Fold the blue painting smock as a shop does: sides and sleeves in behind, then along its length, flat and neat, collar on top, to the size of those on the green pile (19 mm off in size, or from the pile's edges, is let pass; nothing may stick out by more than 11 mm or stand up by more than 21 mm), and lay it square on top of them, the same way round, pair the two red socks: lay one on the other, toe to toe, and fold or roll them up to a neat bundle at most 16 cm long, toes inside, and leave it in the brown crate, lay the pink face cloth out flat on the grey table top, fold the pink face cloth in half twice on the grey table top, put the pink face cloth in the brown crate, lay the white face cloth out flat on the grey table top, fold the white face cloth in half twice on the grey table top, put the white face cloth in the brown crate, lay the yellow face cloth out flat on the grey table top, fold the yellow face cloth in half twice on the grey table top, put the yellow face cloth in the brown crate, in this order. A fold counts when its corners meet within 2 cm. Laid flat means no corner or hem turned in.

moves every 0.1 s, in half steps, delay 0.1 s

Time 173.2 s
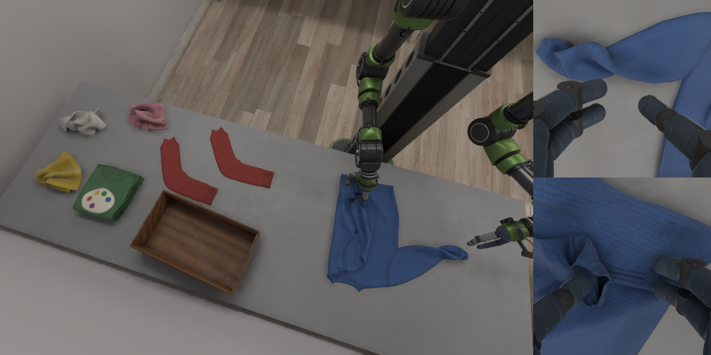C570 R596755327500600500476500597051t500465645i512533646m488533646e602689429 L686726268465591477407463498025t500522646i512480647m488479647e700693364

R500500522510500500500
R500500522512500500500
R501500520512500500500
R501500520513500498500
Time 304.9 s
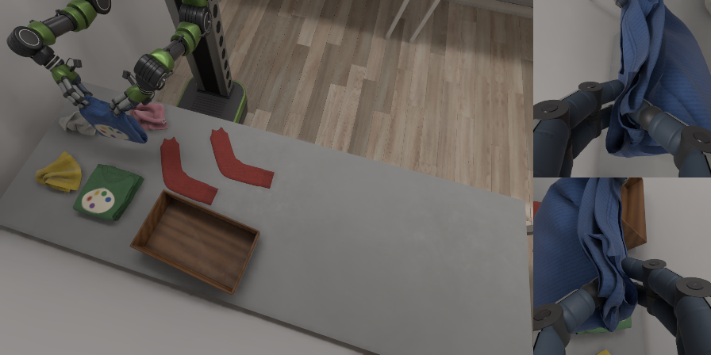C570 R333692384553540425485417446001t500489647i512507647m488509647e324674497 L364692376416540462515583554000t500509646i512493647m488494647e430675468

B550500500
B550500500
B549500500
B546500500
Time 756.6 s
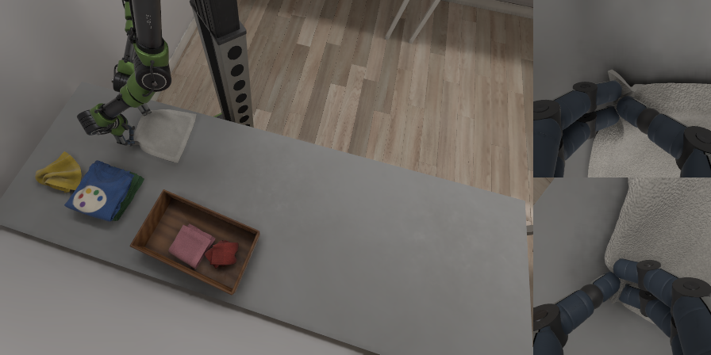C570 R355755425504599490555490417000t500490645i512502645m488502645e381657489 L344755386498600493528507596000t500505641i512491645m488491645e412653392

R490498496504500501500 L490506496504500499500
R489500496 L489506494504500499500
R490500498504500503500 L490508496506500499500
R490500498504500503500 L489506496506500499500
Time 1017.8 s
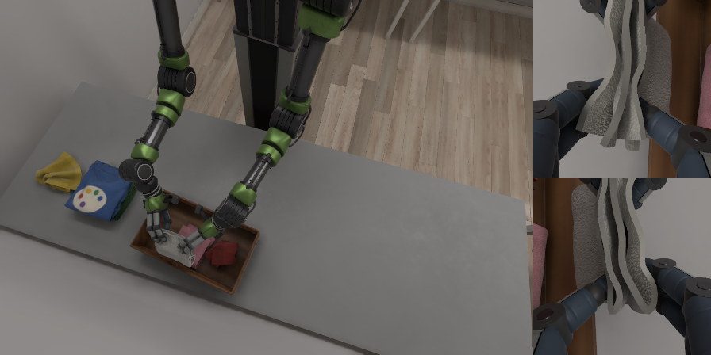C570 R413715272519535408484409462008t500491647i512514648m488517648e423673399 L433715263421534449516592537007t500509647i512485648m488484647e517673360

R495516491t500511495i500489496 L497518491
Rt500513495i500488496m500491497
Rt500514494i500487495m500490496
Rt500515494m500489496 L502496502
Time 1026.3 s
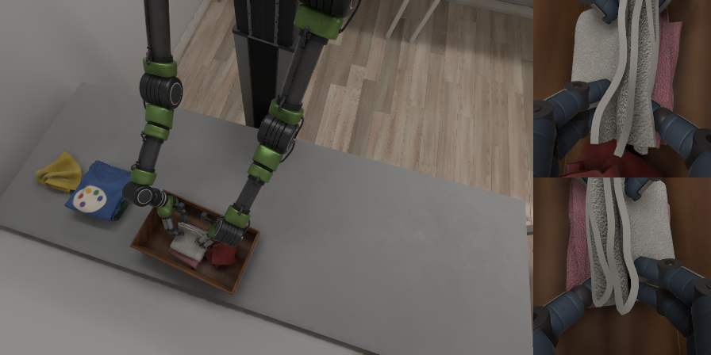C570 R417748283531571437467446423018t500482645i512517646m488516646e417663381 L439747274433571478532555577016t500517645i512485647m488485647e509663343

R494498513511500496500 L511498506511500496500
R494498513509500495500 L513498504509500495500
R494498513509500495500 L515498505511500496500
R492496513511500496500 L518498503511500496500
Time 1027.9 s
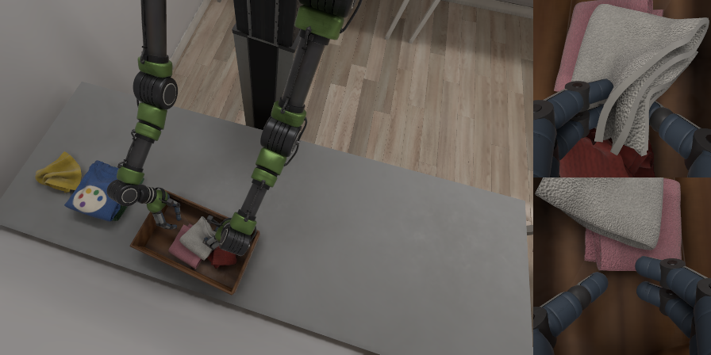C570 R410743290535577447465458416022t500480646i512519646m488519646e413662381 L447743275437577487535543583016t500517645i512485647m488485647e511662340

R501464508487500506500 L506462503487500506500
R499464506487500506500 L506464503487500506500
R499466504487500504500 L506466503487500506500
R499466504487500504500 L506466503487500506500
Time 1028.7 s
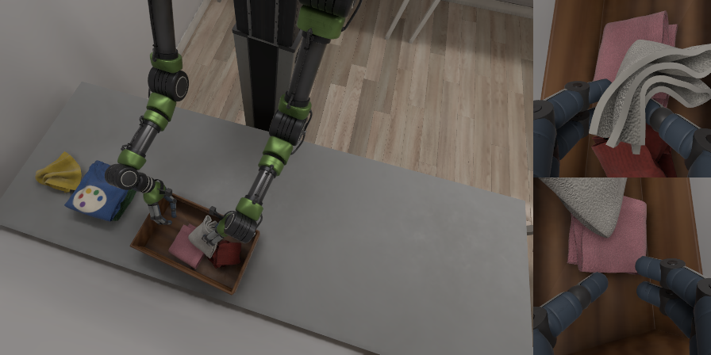C570 R410731292529569434468442425022t500480646i512519646m488519646e418670395 L449730276432569475532558575016t500517645i512485647m488485647e517670353

R506460521480500509500 L509460520480500509500
R506462521480500509500 L509460520480500509500
R505466517483500507500 L509466516485500507500
R502478511 L506478511489500506500
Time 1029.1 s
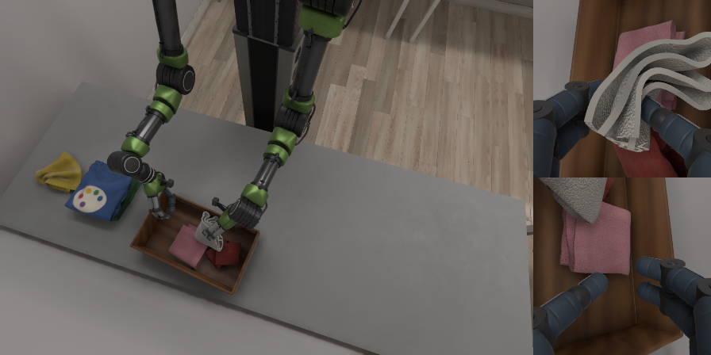C570 R411724295526562426472432432022t500480646i512519646m488519646e422674404 L450723279429562467529568568016t500517645i512484647m488485647e522674362

L503490505495500503500
hold
hold
hold
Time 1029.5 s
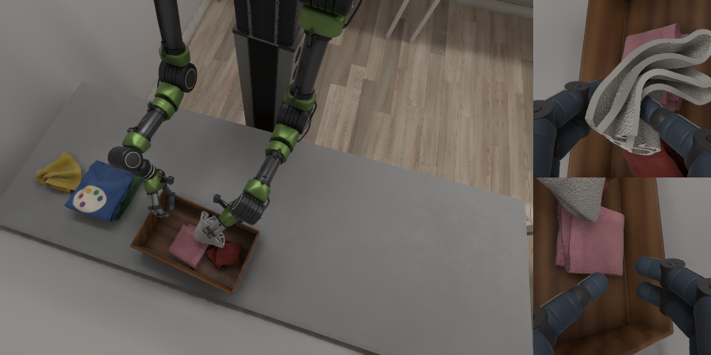C570 R411722296525560424472430435022t500480646i512519646m488519646e423675407 L451722279428560466527571565016t500517645i512484647m488485647e523675366

hold
hold
hold
hold
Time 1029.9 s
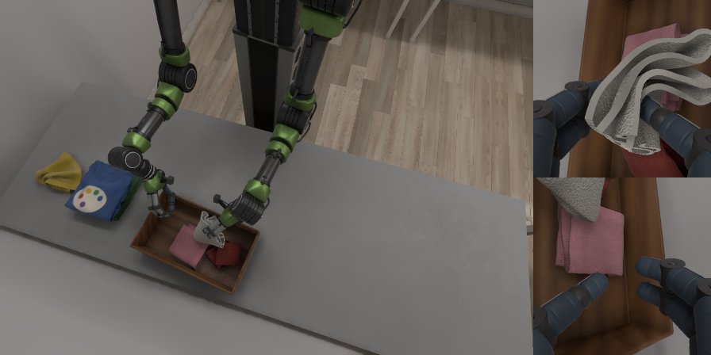C570 R411722296526560424472430435022t500480646i512519646m488519646e423675407 L451722280428560466527571565016t500517645i512484647m488485647e523675366

hold
hold
hold
R502498502
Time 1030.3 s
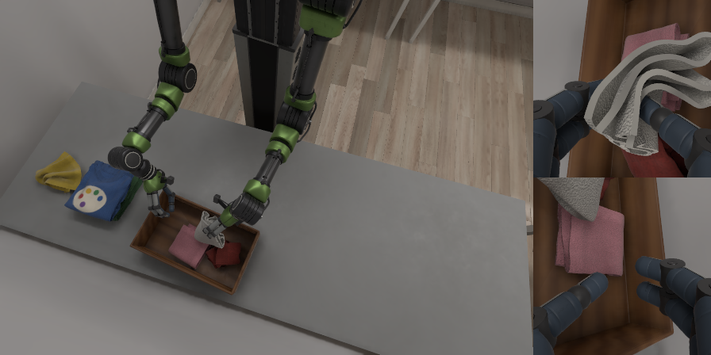C570 R411722296526560424472430435022t500480646i512519646m488519646e423675407 L451722279428560466527570565016t500517645i512484647m488485647e523675366

hold
hold
hold
hold
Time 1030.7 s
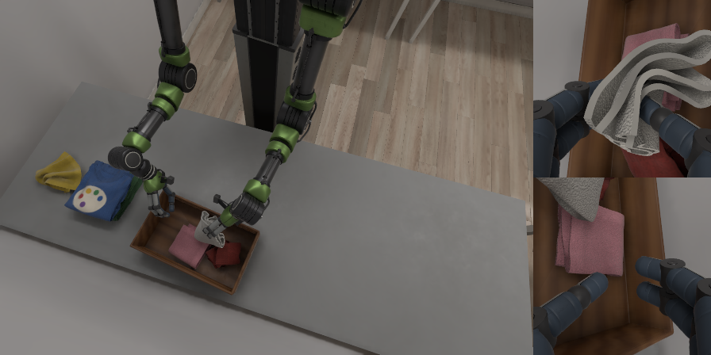C570 R411722296526560424472430435022t500480646i512519646m488519646e423675407 L451722280428560466527571565016t500517645i512484647m488485647e523675366

hold
R492494509 L498498500t500498499i500502499m500502499
R485490518 L496496499t500495498i500504498m500505498
R480486523 L494496497t500491497i500507498m500507498
R478484523 L494496497t500490496i500508497m500508497
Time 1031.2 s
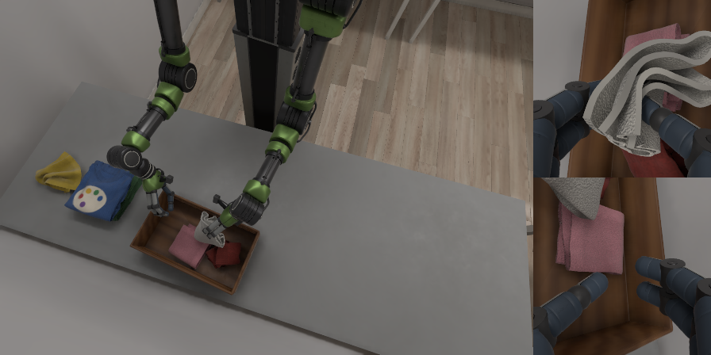C570 R409721297526560424472430435022t500480646i512519646m488519646e423675408 L450722279428560466527571565014t500517645i512485646m488486646e523675365

R478484523 L494496497
R478484523 L494494497
R480486523 L494494497i500506498
R480486523 L494496497t500492497
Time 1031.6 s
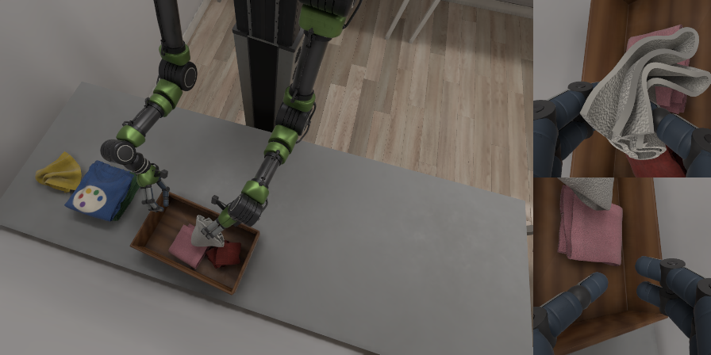C570 R405718301526560424472430435022t500480646i512519646m488519646e422676410 L449721278428560465527571565009t500514644i512488645m488489645e522675364

R478484523 L494496499
R477484525 L492496497
R477484528 L483496493
R478488531 L473498489
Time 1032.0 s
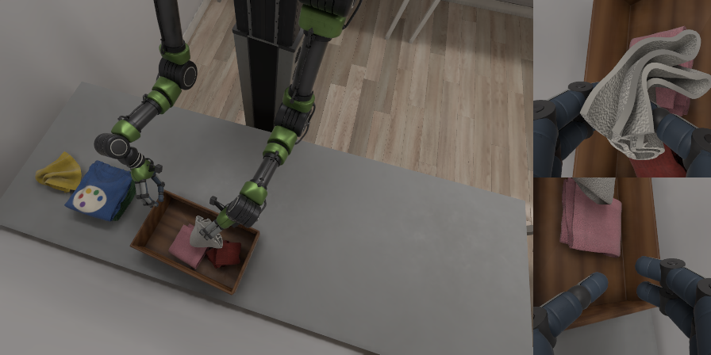C570 R401716304526560424472430435022t500480646i512519646m488519646e422676412 L448721278428560466527570565009t500514644i512488645m488489645e522674363

R476488534 L466498488
R476488534 L464498488498500500500
R476488534 L464498488
R478488535 L464498488498500502500
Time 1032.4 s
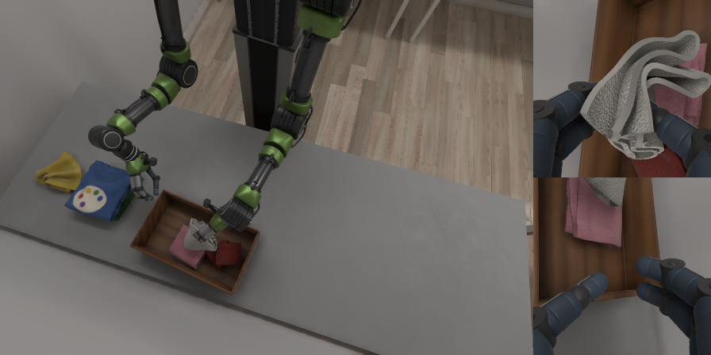C570 R397714310526560424472430435022t500480646i512519646m488519646e422677415 L442721275428560465527571565009t500514644i512488645m488489645e519673360

R478488535 L464498488
R478486535 L464496488
R478486535 L464498488
R478488535 L466498488498500500500
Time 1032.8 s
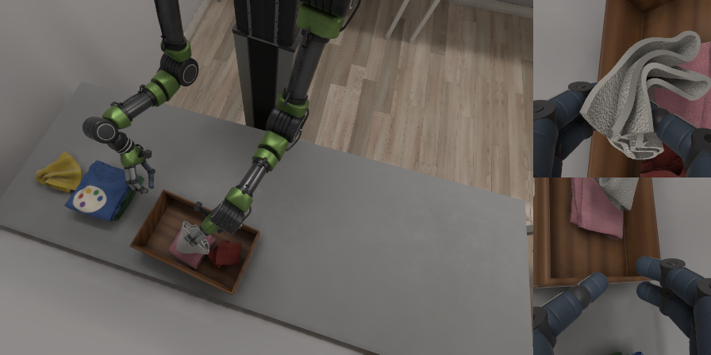C570 R392712316526560424472430435022t500480646i512519646m488519646e422677417 L435720273427559465527571565009t500514644i512488645m488489645e515671356

R485490528 L471502489
R492492523 L477502490
R497494518 L481504493
R499496516 L483504493
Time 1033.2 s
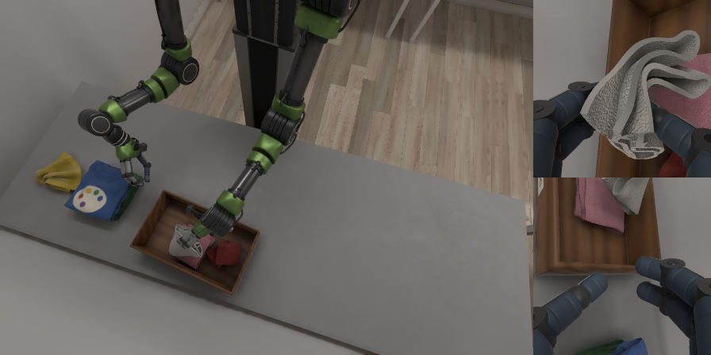C570 R389710321526560424472430435022t500480646i512519646m488519646e423677419 L430721270428559464527572564009t500514644i512488645m488489645e511668352

R499496516 L483504491
R499496516 L483504491
R499494516 L481504491
R499494516 L483506493
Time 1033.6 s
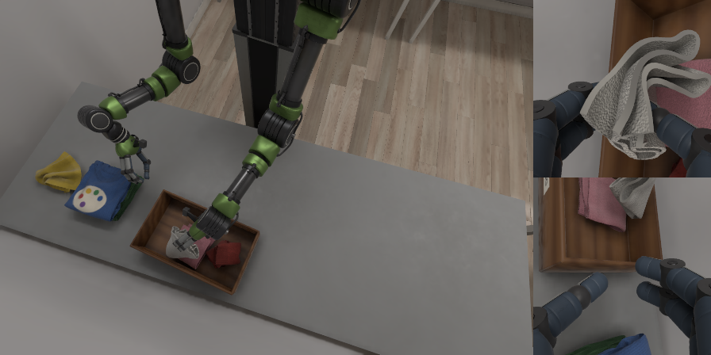C570 R388710324525560424472430435022t500480646i512519646m488519646e423678421 L426722268428559464527572564009t500514644i512488645m488489645e509666349

R500496512 L489510496
L496514499
L500518502
L502518502
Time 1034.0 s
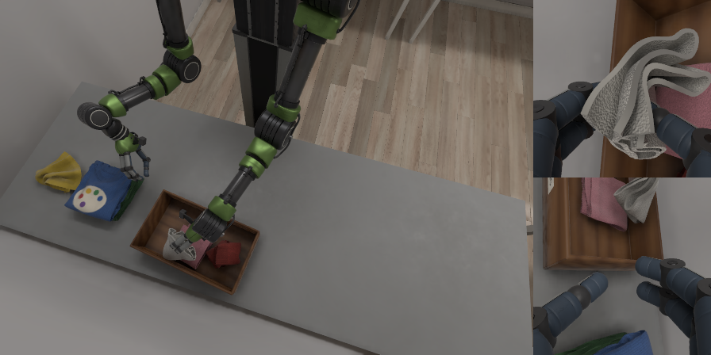C570 R388709326526560424472430435022t500480646i512519646m488519646e424678422 L424724267428559464527572564009t500514644i512488645m488489645e507665347

L506516503
L509514506502500500500
L511512508
L513512508502500498500
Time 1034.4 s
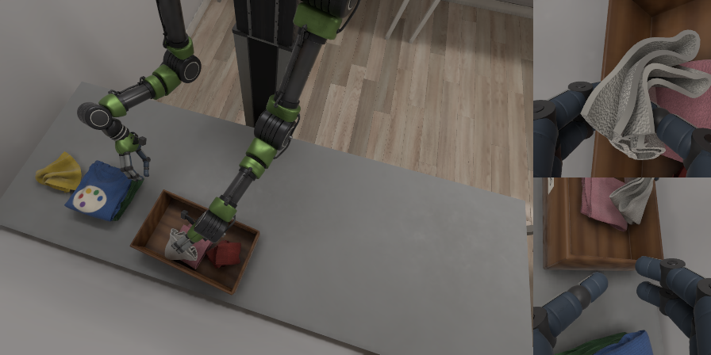C570 R388709326526560424472430435022t500480646i512519646m488519646e424678422 L424727267428559465527572564009t500514644i512488645m488489645e507665347

L513512508
L513512508502500498500
L513512508
L511512508
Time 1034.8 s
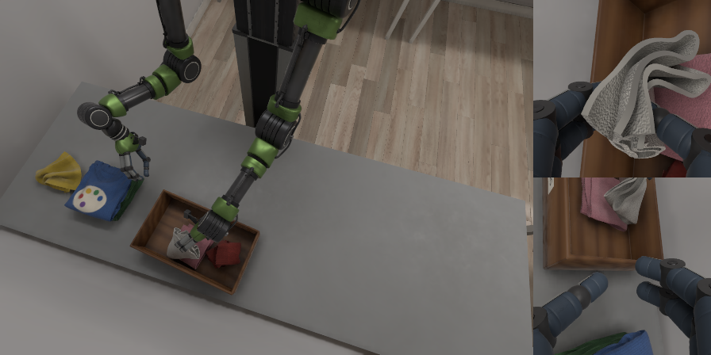C570 R388709326526560424472430435022t500480646i512519646m488519646e424678422 L426730269428560465528571565009t500514644i512488645m488489645e507665347

L511512508502500500500
L511510506
L510506504
L506502503
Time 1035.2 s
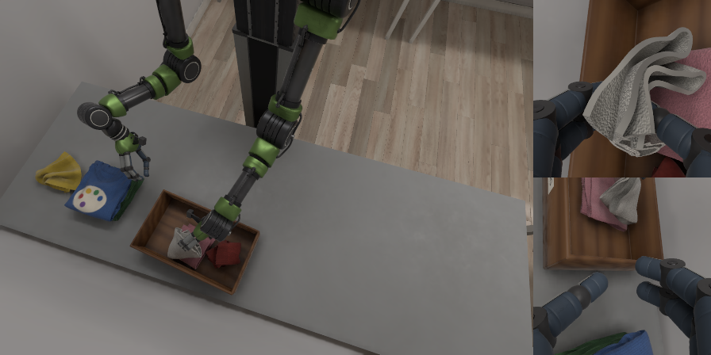C570 R388709326526560424472430435022t500480646i512519646m488519646e424678422 L428732270428561466527570566009t500514644i512488645m488489645e508666348

hold
L502498502500500498500
hold
hold
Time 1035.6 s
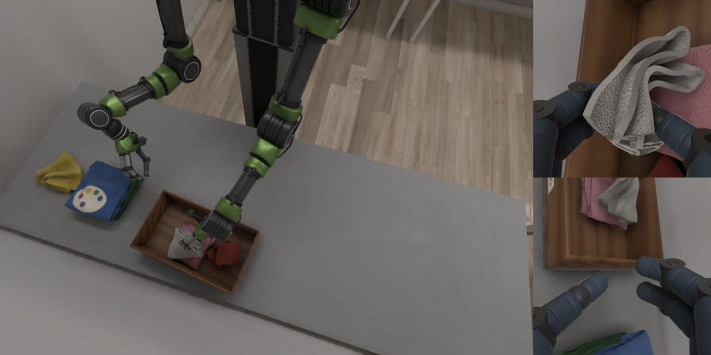C570 R388709326526560424472430435022t500480646i512519646m488519646e424678422 L428733270428561466528569566009t500514644i512488645m488489645e509666348

hold
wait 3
L506504503502500500500
L511508506
L513512508504500499500
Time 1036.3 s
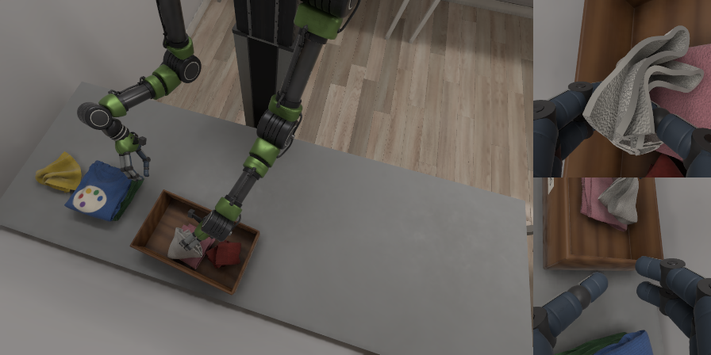C570 R388709326526560424472430435022t500480646i512519646m488519646e424678422 L428733270429561467528569567009t500514644i512488645m488489645e508666348

L514514511
L514514511504500499500
L514516511504500499500
L515514509
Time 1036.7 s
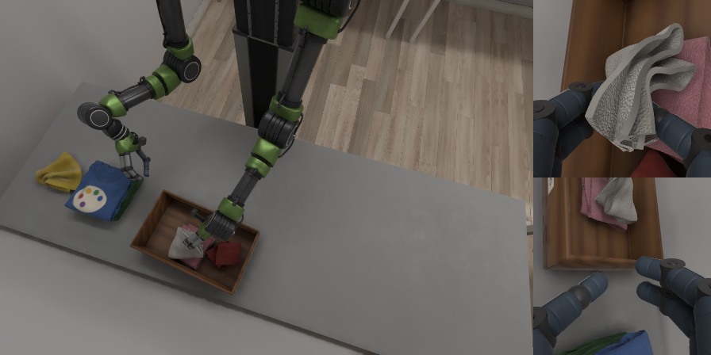C570 R388709326526560424472430435022t500480646i512519646m488519646e424678422 L431736271429563468528567568009t500515644i512488645m488489645e509666349

L515514509504500499500
L513514508505500497500
L513514508
L511514506502500498500
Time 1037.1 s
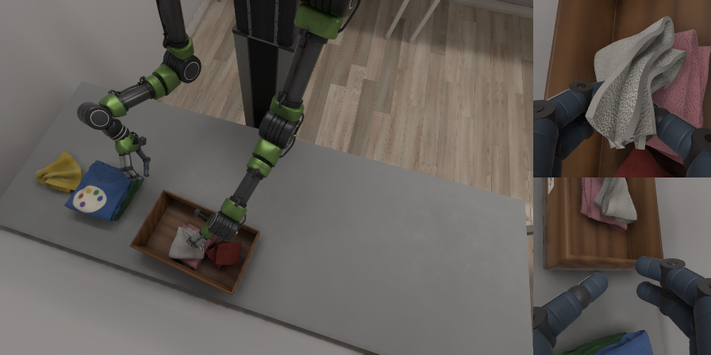C570 R388709326526560424472430435022t500480646i512519646m488519646e424678422 L433739273430564470529565570009t500515644i512488645m488489645e510667349

L513514506502500498500m500505499
L511514506504500499500
L511512506
L508508503
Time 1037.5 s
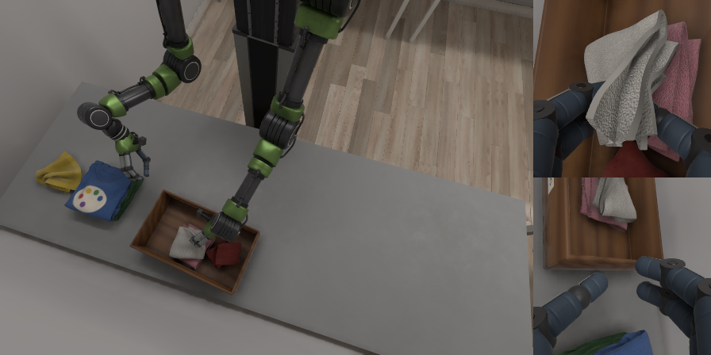C570 R388709326526560424472430435022t500480646i512519646m488519646e424678422 L435742274430566471530563571009t500515644i512488645m488489645e510667348

hold
hold
hold
R509500495499504496500t500496500i500505500m500505500 L498492500
R516502489499510492500t500487500i500513500m500513500 L494484499498500500500
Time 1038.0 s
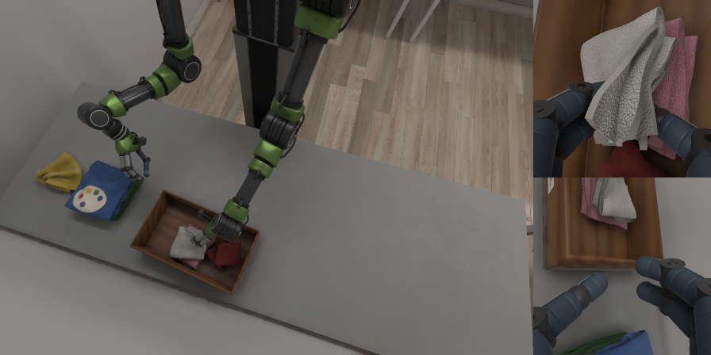C570 R388709326526560424472430435022t500480646i512519646m488519646e424678422 L435743274430566471530563572009t500515644i512488645m488489645e510666348

R521506485498514489500t500479500i500521500m500521500 L490480496
R523506484498514487500t500480500i500520500m500520500 L489480496498500502500
R523506484498514487500 L489478496496500501500
R521504481498514487500 L489478496
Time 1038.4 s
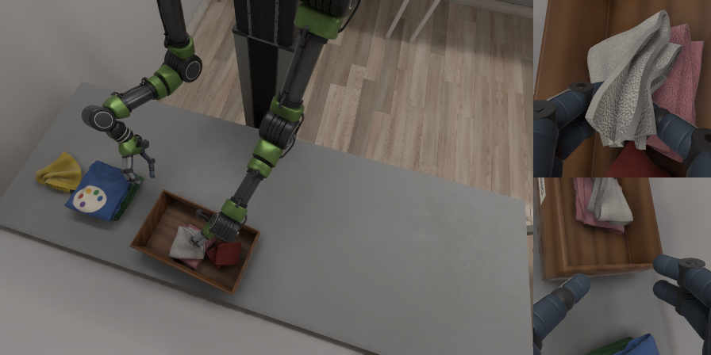C570 R391710323524558422464431438057t500462646i512536647m488536647e425678422 L434740273430565471530564571009t500515644i512488645m488489645e510666348

R521504481498514487500 L489478496498500502500
R523504482498516487500 L489478494
R523506482498516486500 L489478492498502502500
R525506482498516486500 L489478492
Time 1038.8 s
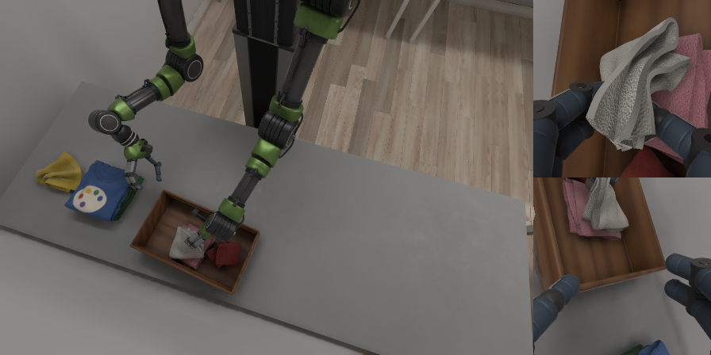C570 R395711319521556420453434442069t500456646i512543646m488542646e426678423 L431737272430564469529565570009t500515644i512488645m488489645e509666348

R526506480498516486500 L487478492498500502500
R526506480498516486500 L487478494t500491497
R523506482496516487500 L489478494
R523504482496516487500 L489478492
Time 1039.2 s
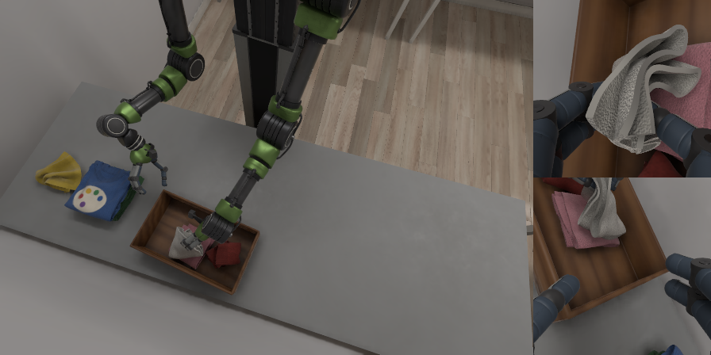C570 R399713315517553417440439448069t500456646i512543646m488543646e428678424 L429732270429563469529566569009t500515644i512488645m488489645e508665347

R526504480496516485500 L490476490
R526506476497518483500 L490474490i500506498
R529508475497518483500 L490472490
R528508476499520484500 L490472490
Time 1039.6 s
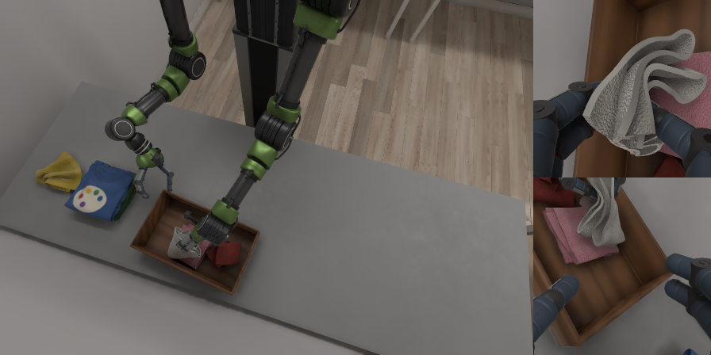C570 R404714311513550415429444457069t500456646i512543646m488543646e429678425 L426728268429563469529566569009t500514645i512488645m488489645e506664345

R530506477499520484500 L490474490502500498500
R530506479497518483500 L490474490
R528506478496518485500 L491472492502500498500
R526506480496516485500 L495474495504500499500
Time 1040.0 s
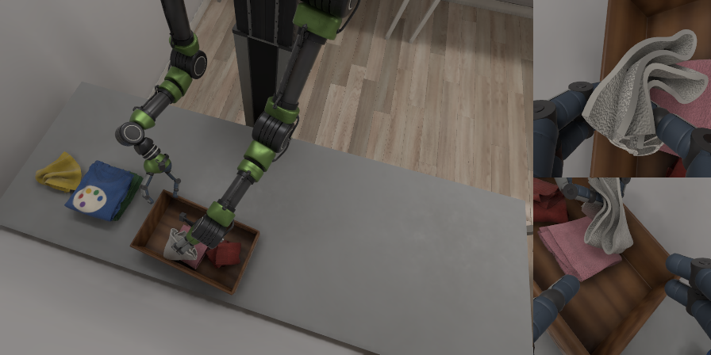C570 R409715306507548413419452466069t500456646i512543646m488543646e430678426 L424724266430564469529565570009t500515645i512488645m488489645e504662343

R526504478498516486500 L497474495504502499500
R524504480498516486500 L497474495504502499500
R524504480498516487500 L497474495504500499500
R523506482496516487500 L496476497507500497500
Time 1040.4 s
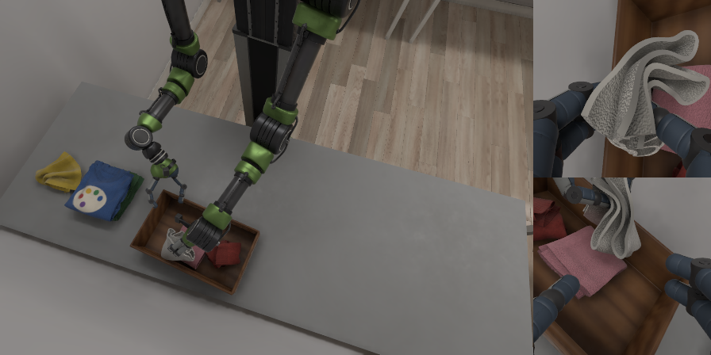C570 R412716303503548412413458474069t500456646i512543646m488543646e430679426 L423720265430565471530564571009t500515645i512488645m488489645e503660341

R516504489497510491500 L498482498
R509500495
hold
hold
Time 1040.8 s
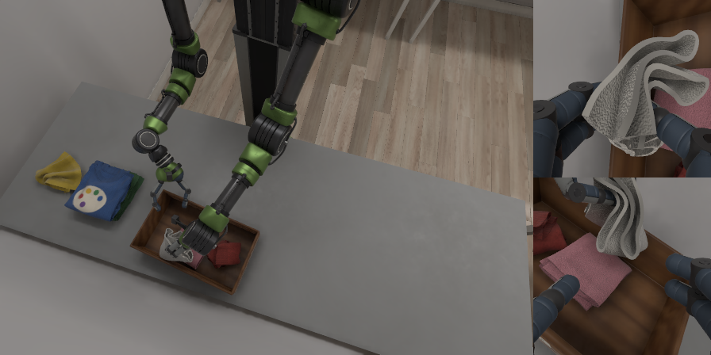C570 R415717300500546411409463481069t500456646i512543646m488543646e430679427 L423717264431567473531561573009t500515645i512488645m488489645e502659339

hold
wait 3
R507502497491508503500t500493500i500508500m500508500 L501494504
R512504492481514503500t500491500i500509500m500509500 L503490507
R514508490475518504500 L503486507
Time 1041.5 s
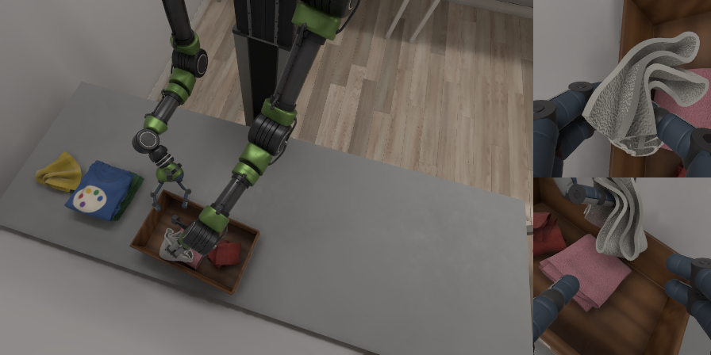C570 R415717299499545411409462482072t500455646i512544646m488544646e431679427 L423717264431567473531561573009t500515645i512488645m488489645e502659339

R516506491475518506500m500504500 L505486507
R514506490474518508500m500502500 L503486507
R516506491472518507500 L503486507
R514508490473518505500 L503486507m500506498
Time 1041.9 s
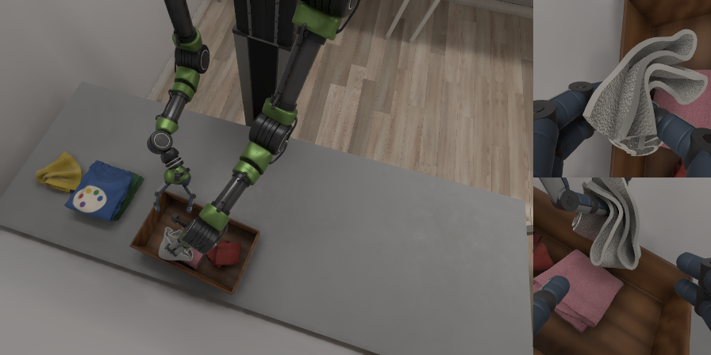C570 R418718297487531406409458499087t500447646i512551646m488551647e432679432 L423715265431567473531561573009t500515645i512488645m488489645e503660340

R514506488473518505500 L503488509
R514506488473518505500 L503488509
R516506489473518505500 L503488509
R514506488475518506500 L503486507
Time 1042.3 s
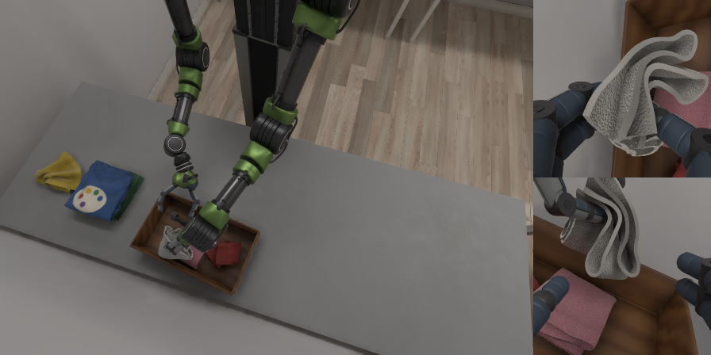C570 R420719295476514404411456516087t500447646i512551646m488552647e432679433 L424713266431567473531561573009t500515645i512488645m488490645e504660341

R512506488477518506500 L503488507
R505506485485514504500
R497506481 L501494504
R492502478498502502500
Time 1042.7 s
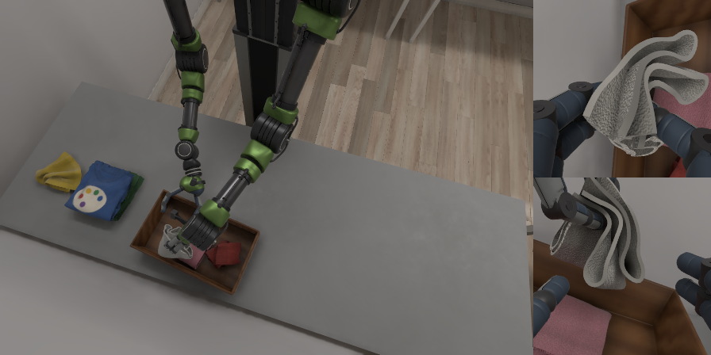C570 R422720292465500406415457532087t500447646i512551646m488552647e432679429 L424711267431567473531561573009t500515645i512488645m488490645e504661342

R490502476
R490500476
R490500474
R490500476
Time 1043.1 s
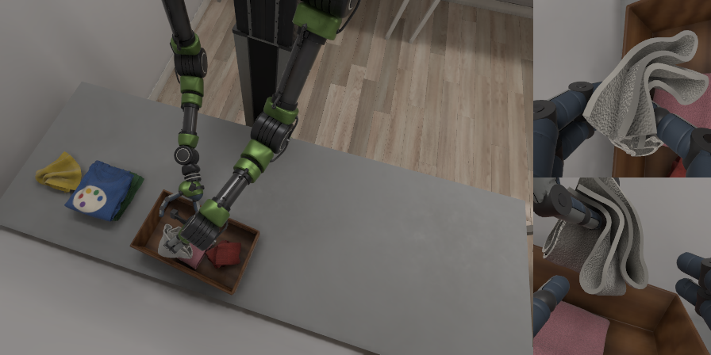C570 R420721287464499407416457533087t500447646i512551646m488552647e431678424 L424711267431567473531561573009t500515645i512488645m488490645e504661342

R490500474
R492502476
R492500474
R492502476
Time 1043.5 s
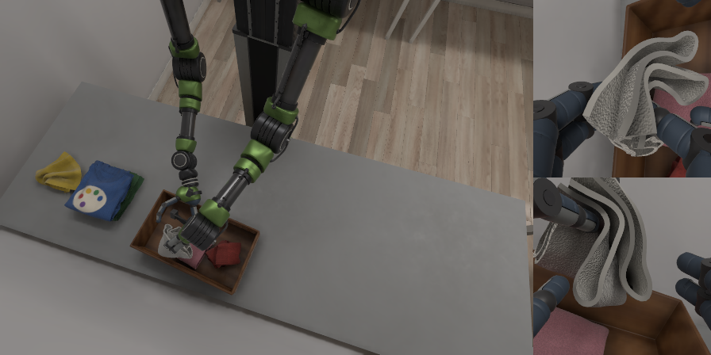C570 R418721283464498407416457533087t500447646i512551646m488552647e431678419 L424711267431567473531561573009t500515645i512488645m488490645e504661342

R490500476
hold
R497498493
hold
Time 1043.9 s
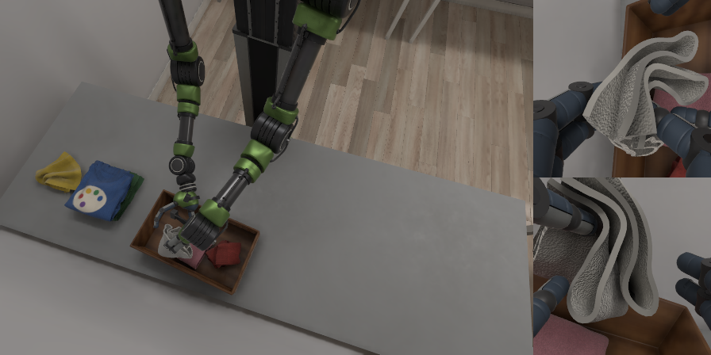C570 R416722278464499407416457533087t500447646i512551646m488552647e430677414 L424711267431567473531561573009t500515645i512488645m488490645e504661342

hold
hold
Rt500505500i500494500m500495500
hold
Rm500495500
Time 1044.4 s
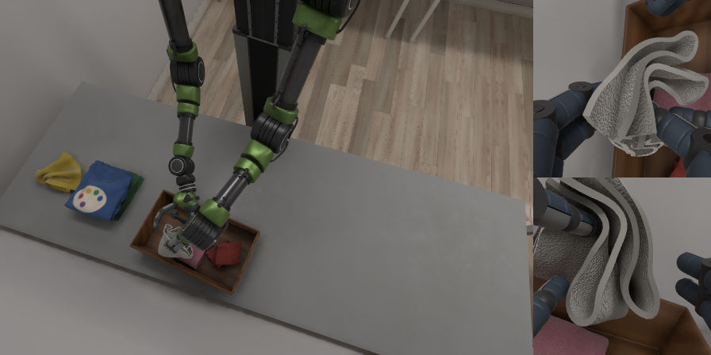C570 R416722278464499407416457533086t500448646i512551646m488551647e430677414 L424711267431567473531561573009t500515645i512488645m488490645e504661342

Rt500505500i500495500m500495500
Rt500505500i500495500m500495500
Rt500505500i500495500m500495500
Rt500505500i500495500m500495500
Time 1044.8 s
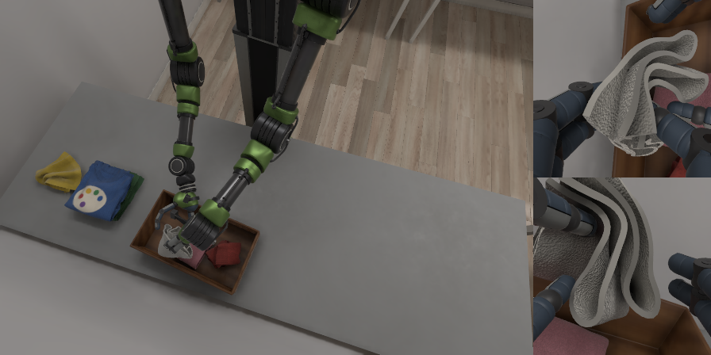C570 R416722278464499407416457533071t500455646i512543646m488544647e430677414 L424711267431567473531561573009t500515645i512488645m488490645e504661342

Rt500505500i500495500m500495500
Rt500505500i500495500m500495500
Rt500505500i500495500m500495500
Rt500505500i500495500m500495500
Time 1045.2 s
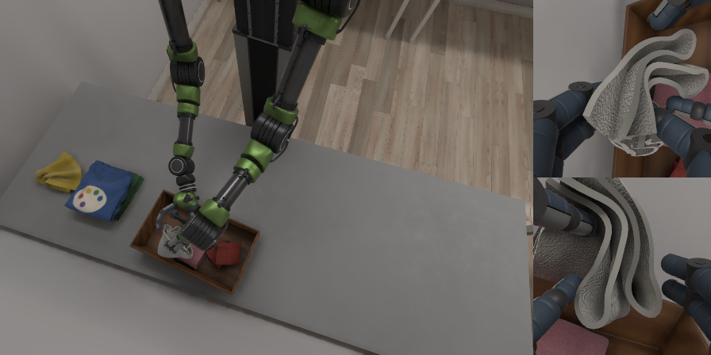C570 R416722278464499407416457533062t500460646i512538646m488539647e430677414 L424711267431567473531561573009t500515645i512488645m488490645e504661342

Rt500505500i500495500m500495500
Rt500505500i500495500m500495500
Rt500505500i500495500m500495500
Rt500505500i500495500m500495500
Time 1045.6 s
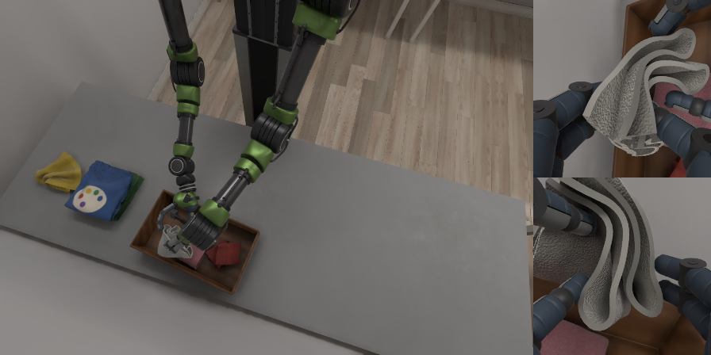C570 R416722278464499407416457533051t500465646i512533646m488534647e430677414 L424711267431567473531561573009t500515645i512488645m488490645e504661342

Rt500505500i500495500m500495500
Rt500505500i500495500m500495500
Rt500506500i500495500m500495500
Rt500506500i500495500m500495500
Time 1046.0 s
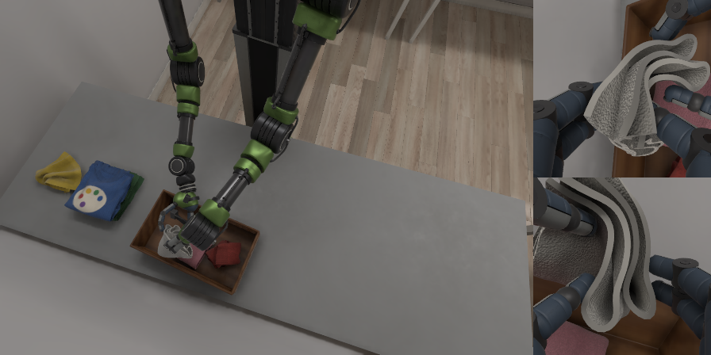C570 R416722278464499407416457533040t500471646i512528646m488529647e430677414 L424711267431567473531561573009t500515645i512488645m488490645e504661342

Rt500506500i500495500m500495500
Rt500506500i500495500m500495500
Rt500506500i500495500m500495500
Rt500506500i500495500m500495500
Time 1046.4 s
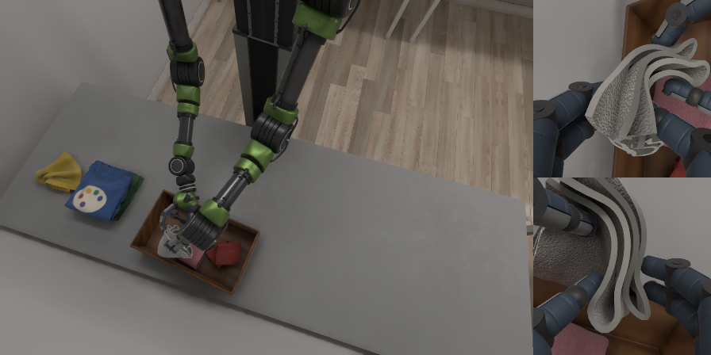C570 R416722278464499407416457533027t500478646i512522646m488523647e430677414 L424711267431567473531561573009t500515645i512488645m488490645e504661342

Rt500506500i500495500m500495500
Rt500506500i500495500m500495500
Rt500506500i500495500m500495500
Rt500506500i500495500m500495500
